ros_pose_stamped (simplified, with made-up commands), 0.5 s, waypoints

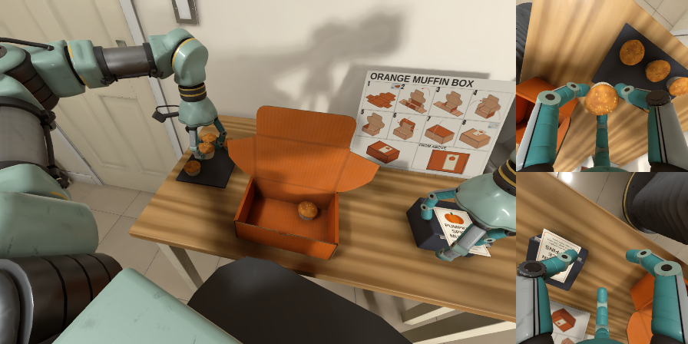R 446 -198 140, 1 0 -100, -26 96 0, 80, tips 0 -48 146, 41 24 147, -41 24 147. L 437 384 140, -5 -4 -100, 22 97 -5, 41, tips 0 29 146, 24 -14 145, -25 -14 146. Base. Head 28 45. Camera 97 39 517, 62 33 -71, 46 -89 0
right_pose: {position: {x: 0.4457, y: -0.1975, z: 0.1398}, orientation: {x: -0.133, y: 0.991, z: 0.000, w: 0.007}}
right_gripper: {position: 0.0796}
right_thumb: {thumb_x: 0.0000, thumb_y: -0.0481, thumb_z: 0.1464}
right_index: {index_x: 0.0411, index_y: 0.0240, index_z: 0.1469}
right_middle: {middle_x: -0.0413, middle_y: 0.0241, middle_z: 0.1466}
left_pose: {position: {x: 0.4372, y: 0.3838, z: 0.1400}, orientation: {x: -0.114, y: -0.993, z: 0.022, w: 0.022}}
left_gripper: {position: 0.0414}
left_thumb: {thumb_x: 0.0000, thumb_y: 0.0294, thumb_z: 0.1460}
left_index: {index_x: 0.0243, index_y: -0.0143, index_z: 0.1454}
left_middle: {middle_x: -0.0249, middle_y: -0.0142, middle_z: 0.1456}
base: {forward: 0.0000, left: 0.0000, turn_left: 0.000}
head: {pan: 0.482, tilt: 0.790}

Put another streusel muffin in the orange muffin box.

right_pose: {position: {x: 0.4459, y: -0.1974, z: 0.1397}, orientation: {x: -0.133, y: 0.991, z: 0.000, w: 0.007}}
right_gripper: {position: 0.0800}
right_thumb: {thumb_x: 0.0000, thumb_y: -0.0478, thumb_z: 0.1464}
right_index: {index_x: 0.0409, index_y: 0.0237, index_z: 0.1469}
right_middle: {middle_x: -0.0416, middle_y: 0.0243, middle_z: 0.1467}
left_pose: {position: {x: 0.3437, y: 0.2822, z: 0.1616}, orientation: {x: 0.009, y: -0.996, z: 0.056, w: 0.068}}
left_gripper: {position: 0.0261}
left_thumb: {thumb_x: 0.0000, thumb_y: 0.0234, thumb_z: 0.1440}
left_index: {index_x: 0.0175, index_y: -0.0095, index_z: 0.1431}
left_middle: {middle_x: -0.0174, middle_y: -0.0100, middle_z: 0.1429}
base: {forward: 0.0002, left: 0.0000, turn_left: 0.000}
